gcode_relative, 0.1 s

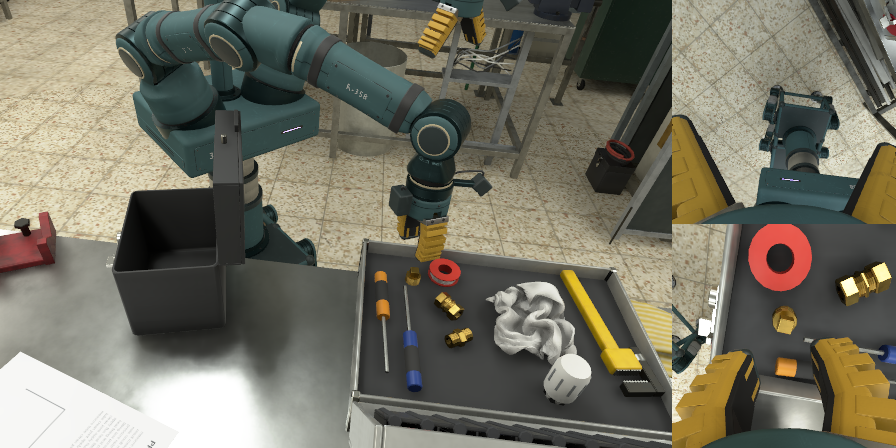R 725 -47 1032, 6 -3 -100, 94 -34 6, 38. L 547 173 1246, 0 0 -100, 0 -100 0, 87. Camera 1051 -539 1537, -56 52 -64, 64 77 7

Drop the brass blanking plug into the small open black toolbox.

T1 G91 G1 X0.0 Y0.0 Z0.0 A0.0 B0.0 C0.0 S36.2
